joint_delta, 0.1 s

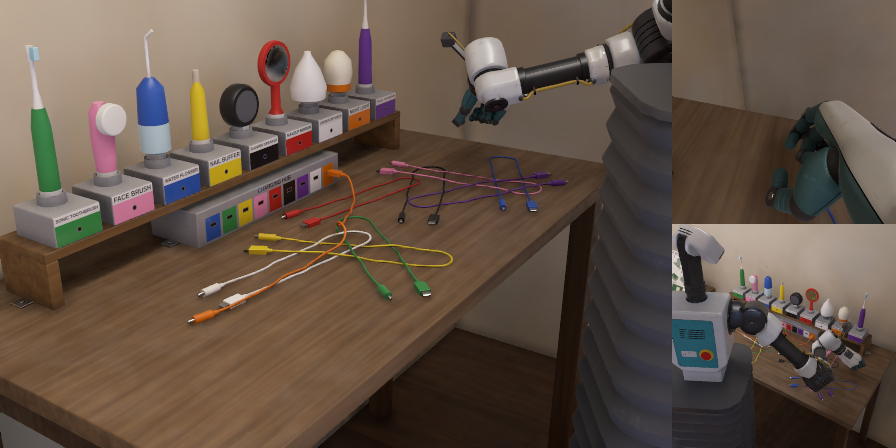R joints -14 46 90 -1 -83 147, 305 -638 73, 39 -31 -87, -62 -79 0, 13, tips 17 27 107, 17 67 108, 6 44 74, -10 40 66, -22 39 60. Torso joints 427. Base. Camera 426 1063 533, 8 -92 -38, -100 -9 -1

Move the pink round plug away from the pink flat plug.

R510491496491501490501t500500500i500500500m500500500r500500499l501500499 B500500500
